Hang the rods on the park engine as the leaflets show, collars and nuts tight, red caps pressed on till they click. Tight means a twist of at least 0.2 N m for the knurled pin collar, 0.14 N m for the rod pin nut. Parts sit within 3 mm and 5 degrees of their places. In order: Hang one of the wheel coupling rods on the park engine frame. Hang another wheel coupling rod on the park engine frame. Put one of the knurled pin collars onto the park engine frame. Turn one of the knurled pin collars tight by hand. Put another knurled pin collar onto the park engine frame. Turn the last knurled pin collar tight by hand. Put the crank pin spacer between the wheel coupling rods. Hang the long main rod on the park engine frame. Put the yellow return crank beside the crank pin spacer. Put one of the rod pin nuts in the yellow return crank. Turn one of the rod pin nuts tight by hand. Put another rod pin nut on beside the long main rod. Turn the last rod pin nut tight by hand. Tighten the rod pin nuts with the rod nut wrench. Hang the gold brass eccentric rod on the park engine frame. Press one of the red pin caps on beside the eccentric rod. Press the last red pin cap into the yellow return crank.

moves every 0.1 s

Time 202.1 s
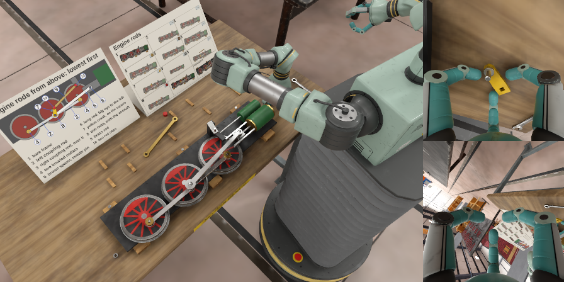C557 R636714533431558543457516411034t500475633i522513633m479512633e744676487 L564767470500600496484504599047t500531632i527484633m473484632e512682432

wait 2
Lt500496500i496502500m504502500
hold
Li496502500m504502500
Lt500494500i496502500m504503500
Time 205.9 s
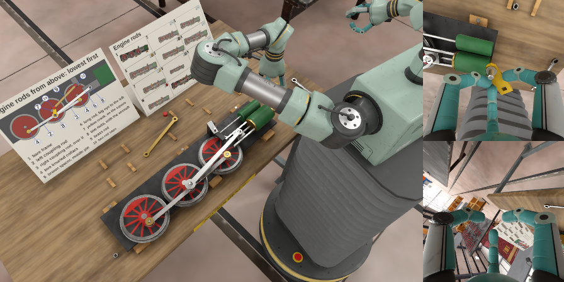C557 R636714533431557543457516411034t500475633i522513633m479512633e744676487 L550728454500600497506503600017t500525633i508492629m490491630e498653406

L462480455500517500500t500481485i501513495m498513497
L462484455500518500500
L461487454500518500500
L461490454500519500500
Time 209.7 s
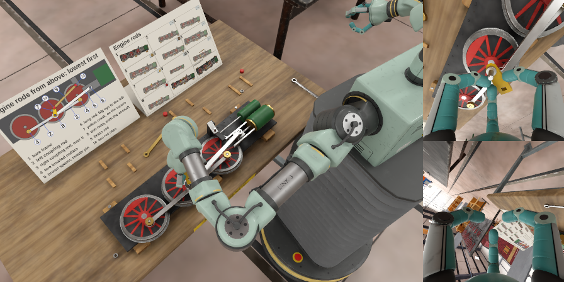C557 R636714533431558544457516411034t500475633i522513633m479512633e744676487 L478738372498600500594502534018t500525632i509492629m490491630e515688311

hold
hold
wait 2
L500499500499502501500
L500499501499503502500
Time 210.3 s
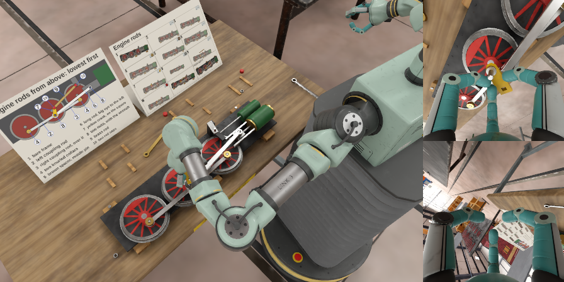C557 R636714533431558544457516411034t500475633i522513633m479512633e744676487 L479738372498600500594502534018t500525632i509492629m490491630e515688311

L500501501
L500503500500501502500
L501504499
L501505499500500501500
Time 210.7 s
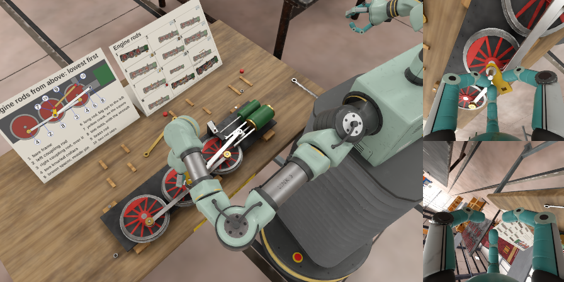C557 R636714533431558544457516411034t500475633i522513633m479512633e744676487 L478739372496600500595504532018t500525632i509492629m490491630e515688311

L501505499
L501505500
L501505500
L501504500
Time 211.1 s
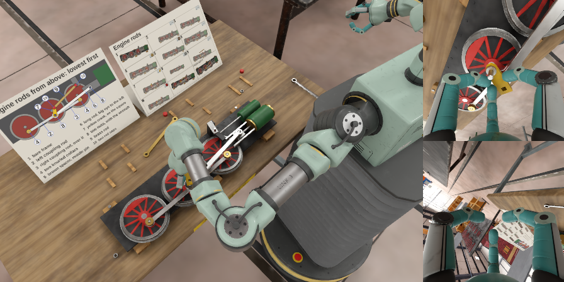C557 R636714533431558544457516411034t500475633i522513633m479512633e744676487 L478741372496600499595504531018t500525632i509492630m490491630e515688311

L501505499
L501505499e500496499
L501505500
L501504500
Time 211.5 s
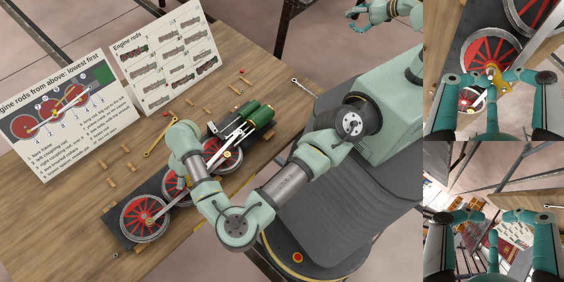C557 R636714533431558544457516411034t500475633i522513633m479512633e744676487 L478743372496600499595504531018t500525632i509492630m490491630e515688311

L501505500
L501505500
hold
hold
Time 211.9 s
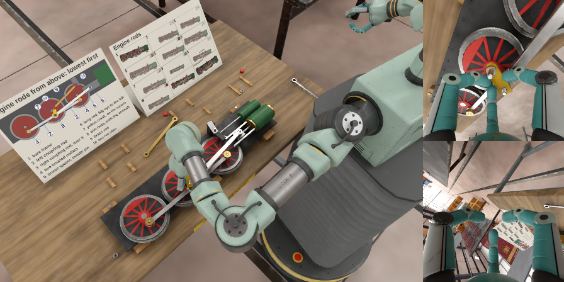C557 R636714533431558544457516411034t500475633i522513633m479512633e744676487 L478745372496600499595504531018t500525632i509492630m490491630e515688311

hold
L501500500500501500500
L501499500500503500500
hold
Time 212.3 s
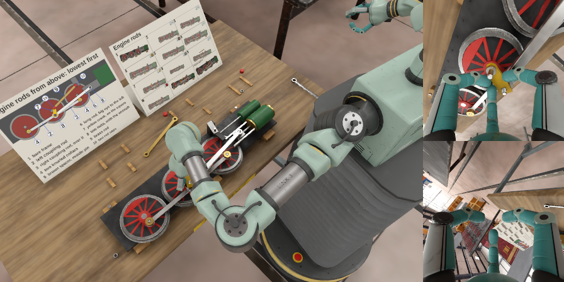C557 R636714533431558544457516411034t500475633i522513633m479512633e744676487 L478745372496600499595504530018t500525632i509492630m490491630e515688311

Lt500485490i498507497m501508498
Lt500494497i500503499m500503499
Lt500500501i501500500m499500500
Lt500501502i502499500m498499500
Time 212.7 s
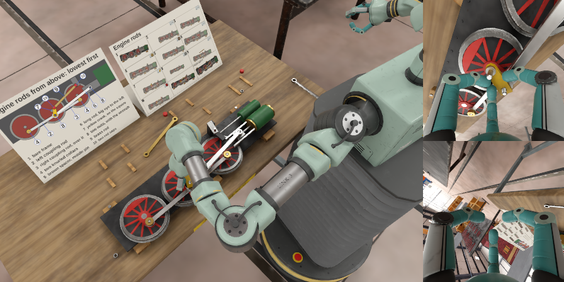C557 R636714533431558544457516411034t500475633i522513633m479512633e744676487 L478745372496600499596504529019t500525633i509491630m489490630e515687311

Lt500503505i504499500m497498500
Lt500504506i505498500m496498500
Lt500506507
Lt500505504
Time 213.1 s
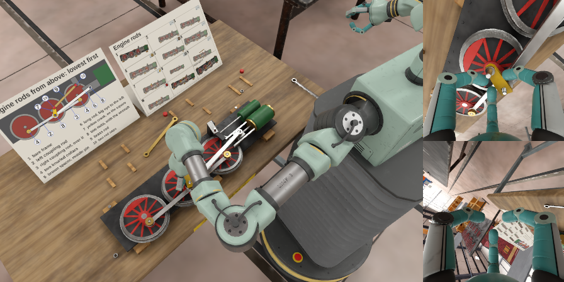C557 R636714533431557544457516411034t500475633i522513633m479512633e744676487 L478745372495600500596504529025t500526636i513489630m486488630e515687311

Lt500507504
Lt500504500
Lt500503499
Lt500505500
Lt500503500
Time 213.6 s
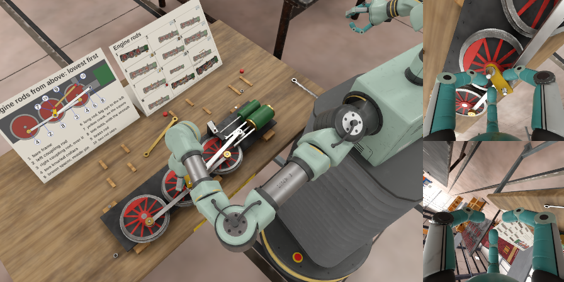C557 R636714533431558544457516411034t500475633i522513633m479512633e744676487 L478745372496600500596504529027t500528635i514489630m485488630e515687311

Lt500504502
Lt500503500
Lt500504502
Lt500503500
Lt500504502
Lt500502501
Lt500503502
Lt500501501
Lt500503502
Lt500501501
Lt500503502
Lt500501501
Lt500503502
Lt500501501
Lt500502502
Lt500501501
Lt500503502
Lt500501501
Lt500503502
Lt500501501
Lt500503502
Lt500501501
Lt500503502
Lt500501501
Lt500503502
Lt500501501
Lt500503502
Lt500502501
Lt500503502
Lt500502501
Lt500503502
Lt500502501
Lt500503502
Lt500501501
Lt500503502
Lt500501501
Lt500503502
Lt500502501
Lt500503502
L501499499t500502501
Lt500503502
Lt500501500
Lt500503502
Lt500501500
Lt500502502
Lt500501500
Lt500502502
Lt500501500
Lt500502502
Lt500500501
Lt500501502
Lt500500501
Lt500502501
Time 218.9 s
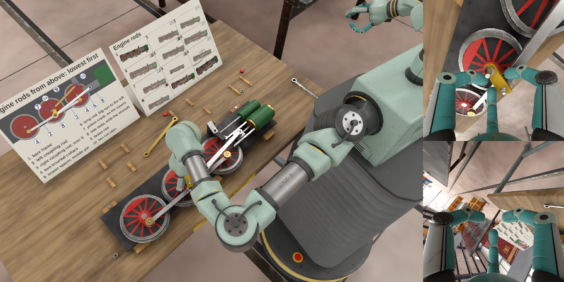C557 R636714533431558544457516411034t500475633i522513633m479512633e744676487 L478745372496600500596504529029t500530635i514489630m485488630e515687311

Lt500501500
Lt500502501
Lt500501500
Lt500502501
Lt500500501
Lt500501501
Lt500500501
L500495499t500502501
L500490499t500500501
L500485501500500500500t500500501i502499500m498499500
L501483504500500499500t500501501i505500502m494500502
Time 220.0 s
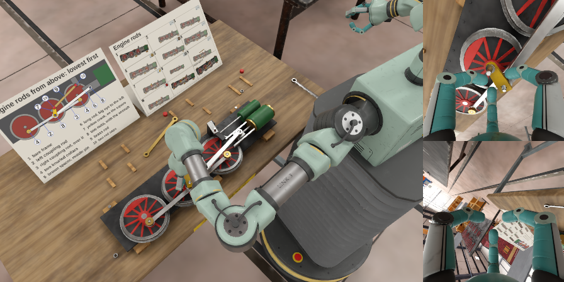C557 R636714533431558544457516411034t500475633i522513633m479512633e744676487 L478743372496600500596504529029t500530636i514489630m485488630e515687311

L501483508500500498500t500494497i501502503m499503503
L501485510500500498500t500488496
L500487511500500497500t500489497
L500490510t500493499
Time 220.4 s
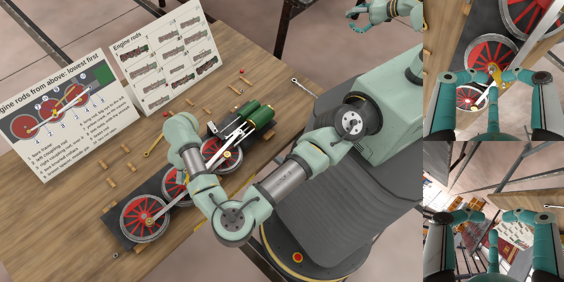C557 R636714533431558544457516411034t500475633i522513633m479512633e744676487 L478739375498600499596502529025t500523633i516490633m483490633e512684313

L500493508501500498500t500498499i496503498m504502498
Lt500501500i500501500m501500500
Lt500499500
L501498500500500500500
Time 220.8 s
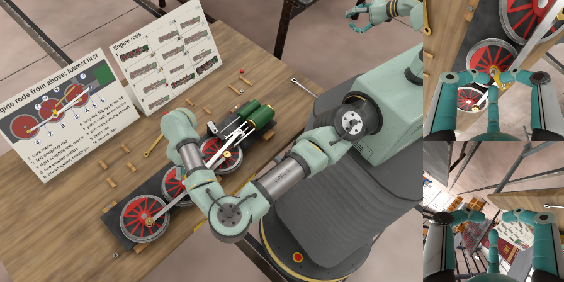C557 R636714533431558544457516411034t500475633i522513633m479512633e744676487 L478737377500600500596500529020t500519633i515492633m485491633e510683315

Lm499500500
hold
L501501499
L502507500
L503512500t500495500i495502500m504502500e500505501
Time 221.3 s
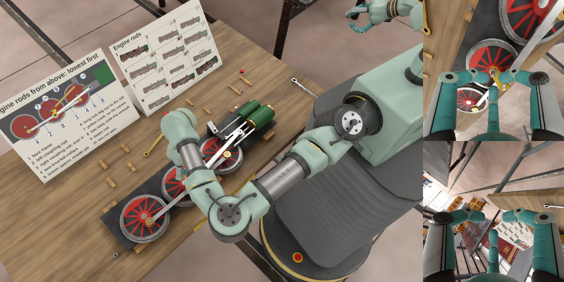C557 R636714533431558544457516411034t500475633i522513633m479512633e744676487 L478738377500600500596500529020t500518633i515491633m485491632e510683315

L503510500
Lt500495500i495503500m504502500
Lt500495500i495503500m504503500
Lt500496500i495503500m504503500
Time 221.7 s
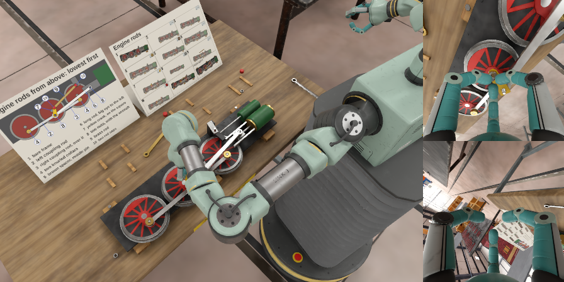C557 R636714533431558544457516411034t500475633i522513633m479512633e744676487 L479740378500600500596500529009t500512633i510494633m489493633e511684315

Lt500496500i498501500m504503500
Li500500499m504502500
Lt500500499m505502500
Lm505502500
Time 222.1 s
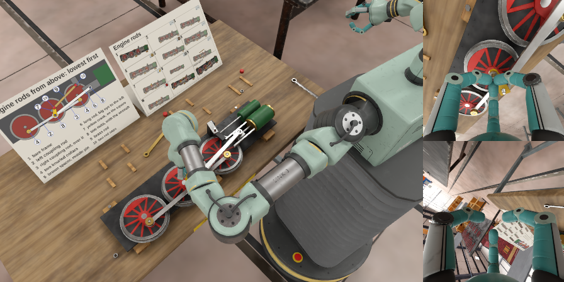C557 R636714533431558544457516411034t500475633i522513633m479512633e744676487 L479740378500600500596500529003t500510633i509494633m494496633e511684315

Lt500498498i496503497m502501498
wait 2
Lt500498499i497502498
Lt500499500i500501500m501500501
Lt500502500i502500500m500500501
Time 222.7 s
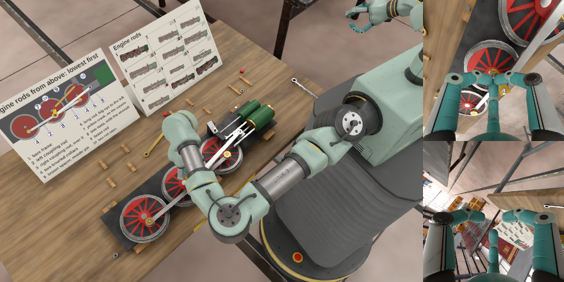C557 R636714533431558544457516411034t500475633i522513633m479512633e744676487 L479740378500600500596500529003t500510633i509494633m494496632e511684315

Lt500503500i503499500m498499501
Lt500505500i504498500m497498500
Lt500507500i506496500m491495500
Li504497500
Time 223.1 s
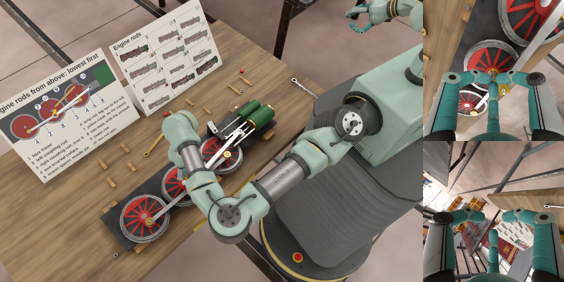C557 R636714533431558544457516411034t500475633i522513633m479512633e744676487 L479740378500600500596500529011t500515633i513493633m491495633e511684315

hold
hold
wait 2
L500498500
hold
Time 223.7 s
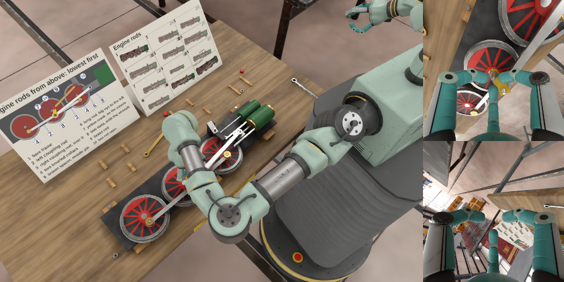C557 R636714533431558544457516411034t500475633i522513633m479512633e744676487 L479740378500600500596500529020t500518633i515491633m485491633e511684315

L501497499
L501497499
hold
hold
hold
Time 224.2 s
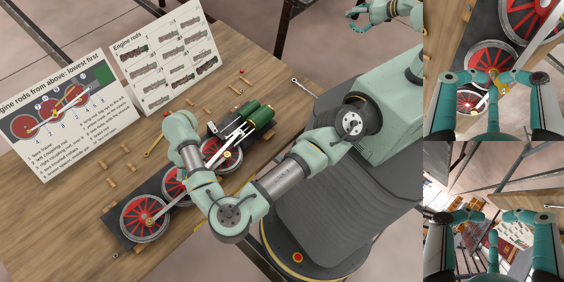C557 R636714533431558544457516411034t500475633i522513633m479512633e744676487 L479740378500600500596500529020t500518633i515491633m485491633e511684315

L501491499
L501483499501498501500
L501475499504490504500
L502472499509480508500
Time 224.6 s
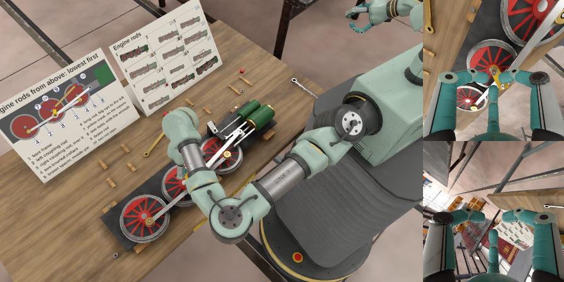C557 R636714533431558544457516411034t500475633i522513633m479512633e744676487 L479736378499600501595501532020t500518633i515491633m485491633e511684314

L503472498515469512500e521525482
L503475497520462514500e527536481
L503481498520464512500
L502487498518471509500
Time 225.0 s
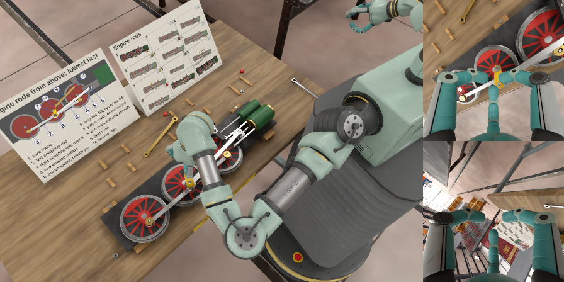C557 R636714533431557544457516411034t500475633i522513633m479512633e744676487 L479727377479596518573503568020t500518633i515491633m485491633e519693308

L501492499512482505500
hold
hold
hold
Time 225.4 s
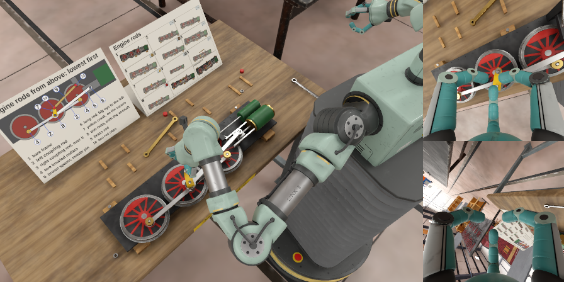C557 R636714533431558544457516411034t500475633i522513633m479512633e744676487 L479726378474594523565500576020t500518633i515491633m485491633e522698306

hold
B500501500
B498509500
B496523499
L498501497 B494537498
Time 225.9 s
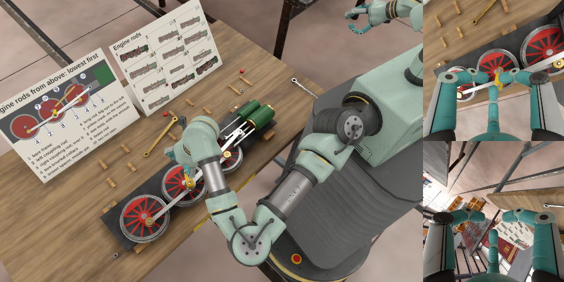C557 R635715532430557543457515411034t500475633i522513633m479512633e741676484 L477725376474594522565500576020t500518633i515491633m485491633e519698303

B492547498
B491551498
B491548498
B493538499
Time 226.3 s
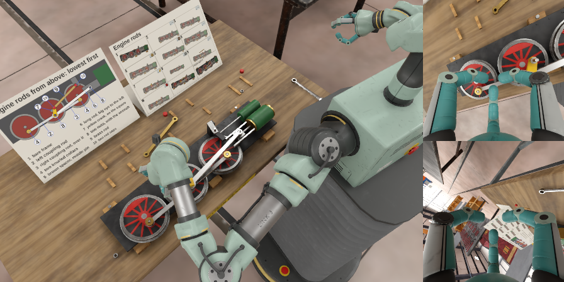C557 R619714517431558544457516411034t500475633i522513633m479512633e726676470 L461727363475594523565499576020t500518633i515491633m485491633e503698290

B496523499
hold
hold
hold
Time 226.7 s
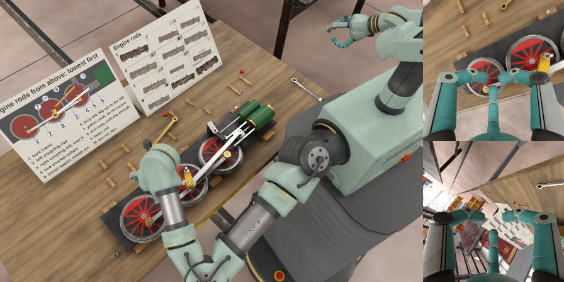C557 R614714513431558544456516411034t500475633i522513633m479512633e722676465 L456726359474594523566500575020t500518633i515491633m485491633e498698287

hold
hold
hold
hold
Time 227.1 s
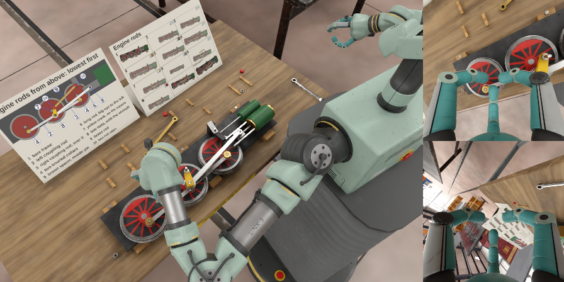C557 R614714512431558544457516411034t500475633i522513633m479512633e722676466 L455726358475594523566499575020t500518633i515491633m485491633e499698287

hold
hold
L497501492500495499500t500501500i501500500m499499500
L490506481501488498500
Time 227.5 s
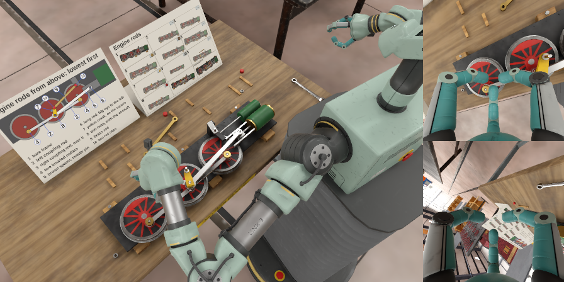C557 R614714513431558544456516411034t500475633i522513633m479512633e722676466 L455726358474594523565499576020t500518633i516491633m485491633e499698287

L481513467502479496500
L474518457503471495500e516504488
L470522450503466493500e515498487
L468524447503464492500e512492488
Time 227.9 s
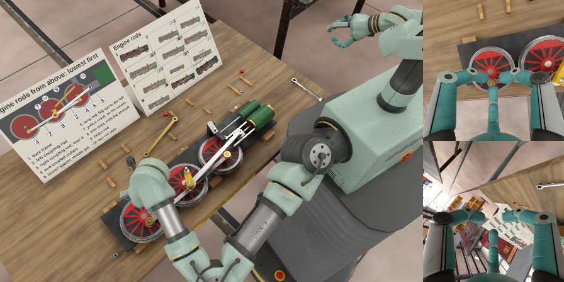C557 R614714512431558544457516411034t500475633i522513633m479512633e722676466 L448731346474595518541494591022t500519633i516491633m484490633e503699283

L467527445501463490500e504489493
L467528446500463488500e497491499
L467531447498464486500e488493507
L468534449497465484500e481493513
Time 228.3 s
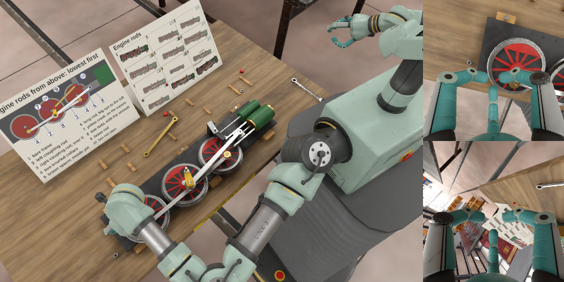C557 R614714512431558544457516411034t500475633i522513633m479512633e722676466 L437741328482598510500490600022t500519633i516491633m484490633e503697282

L471538453496467484500
L474541458495471485500
L481538469495478489500e478491519
L489531480496486494500
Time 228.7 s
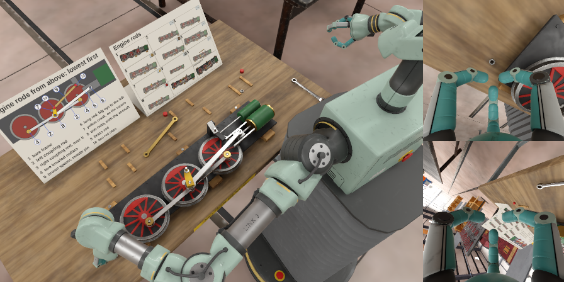C557 R614714512431558544457516411034t500475633i522513633m479512633e722676466 L428755314498600502465498594022t500519633i516491633m484490633e495694288

L495519489498493498500
L499509495
hold
hold
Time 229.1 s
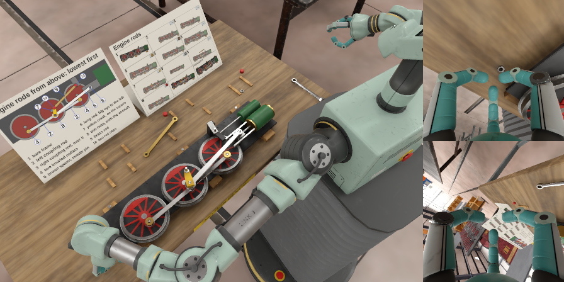C557 R614714512431558544457516411034t500475633i522513633m479512633e722676466 L427760311500600500460500591022t500519633i516491633m484490633e493694290

hold
hold
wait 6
L501504500
L501509500
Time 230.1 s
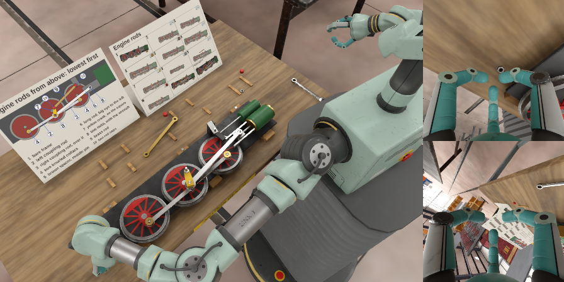C557 R614714512431558544457516411034t500475633i522513633m479512633e722676466 L427761312500600500460500592022t500519633i516491633m484490633e493694290

L501513500
L501513499
L501509499
hold
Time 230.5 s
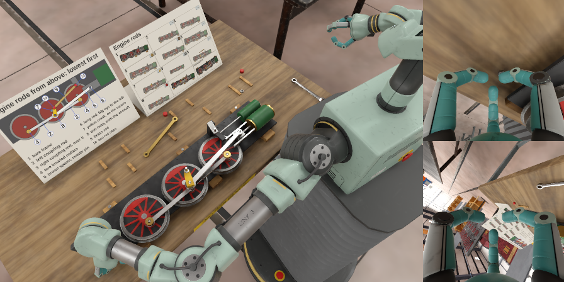C557 R614714512431558544457516411034t500475633i522513633m479512633e722676466 L427765312500600500460500591022t500519633i516491633m484490633e493695291

hold
hold
L501499500
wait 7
L501498499
hold
hold
L502498498
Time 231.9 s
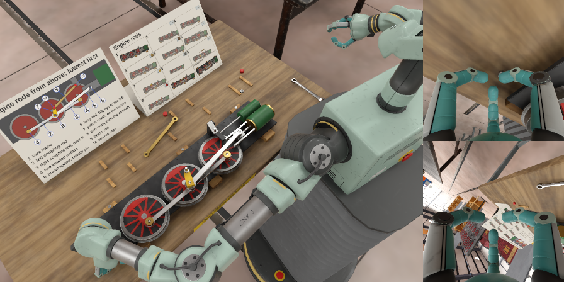C557 R614714512431558544457516411034t500475633i522513633m479512633e722676466 L427765312500600500460500591022t500519633i516491633m484490633e493695291

L502498496
L503498493
L503498491
L503499492
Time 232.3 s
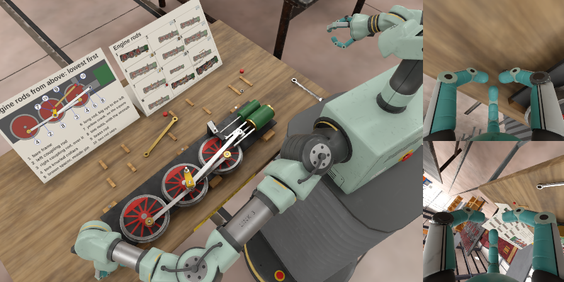C557 R614714512431558544457516411034t500475633i522513633m479512633e722676466 L427765309500600500460500592022t500519633i516491633m484490633e494695290

L502499495
hold
hold
hold
L501491499
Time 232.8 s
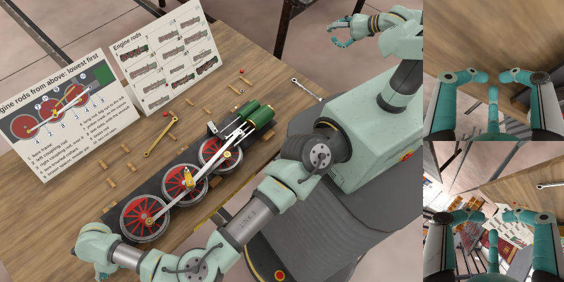C557 R614714512431558544457516411034t500475633i522513633m479512633e722676466 L427765309500600500460500591022t500519633i516491633m484490633e494695290

L501483499500498500500
L501477500500488500500
L500477502500475500500t500502500i501499500m498499500
L500481503500460500500e500501501
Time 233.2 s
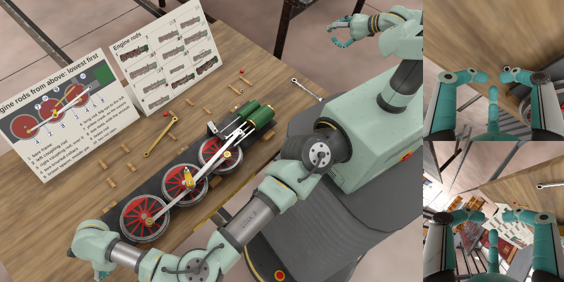C557 R614714512431558544457516411034t500475633i522513633m479512633e722676466 L427759309500600500445500584023t500520633i517490633m483490633e494693289

L499486503500449500500t500501500e499505503
L499491504501442500500e498504503
L499495504501440500500
L499497504500439500500
